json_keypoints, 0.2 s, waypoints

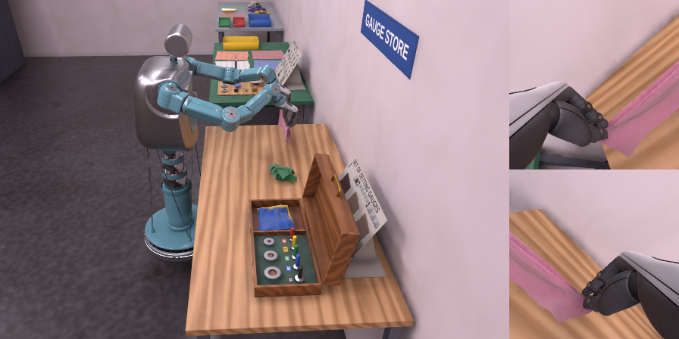R 650 -102 164, 0 0 -100, 100 4 0, 0, tips 12 37 125, 23 49 125, 3 51 126. L 640 129 163, 0 0 -100, -100 -5 0, 0, tips 15 -34 126, 25 -46 124, 7 -48 124. Base. Camera 384 -2092 1143, 3 84 -53, 100 -4 0
{"right": {"points": [650.6, -102.2, 284.1, 640.5, -102.8, 164.1, 660.4, -101.9, 164.1], "thumb": [12.1, 37.0, 124.8], "index": [22.6, 49.2, 125.4], "middle": [3.2, 50.8, 126.0]}, "left": {"points": [639.8, 128.2, 283.2, 629.8, 128.2, 163.2, 649.8, 129.2, 163.2], "thumb": [15.3, -34.2, 125.7], "index": [24.8, -45.6, 124.2], "middle": [6.6, -48.1, 124.5]}, "base": [0.0, 0.0, 0.000]}

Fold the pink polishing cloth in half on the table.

{"right": {"points": [650.0, -102.2, 285.6, 639.6, -102.8, 165.7, 659.6, -101.9, 165.6], "thumb": [17.4, 60.7, 116.0], "index": [20.2, 38.4, 121.4], "middle": [4.9, 39.1, 119.3]}, "left": {"points": [639.0, 128.1, 285.9, 628.8, 128.1, 165.9, 648.8, 129.1, 165.9], "thumb": [18.0, -60.5, 115.5], "index": [20.4, -38.0, 121.1], "middle": [5.2, -39.5, 119.8]}, "base": [0.0, -0.2, 0.000]}
